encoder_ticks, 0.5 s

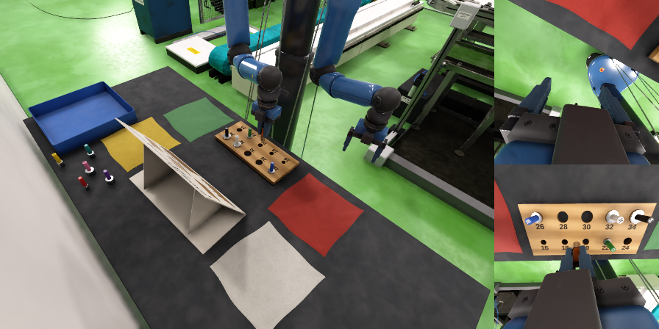R joints -49 11 99 0 -110 55, 352 101 132, 0 -1 -100, -9 -100 1, 13. L joints 53 -10 121 0 -111 -53, 250 440 122, 0 0 -100, 0 -100 0, 94. Torso joints 815. Base. Camera 1034 413 786, -58 -32 -75, -51 86 3
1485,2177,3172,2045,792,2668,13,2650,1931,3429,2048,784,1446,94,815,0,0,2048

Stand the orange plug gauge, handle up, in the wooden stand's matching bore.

1438,2214,3094,2051,832,2701,0,2650,1931,3429,2049,784,1446,94,815,0,0,2048
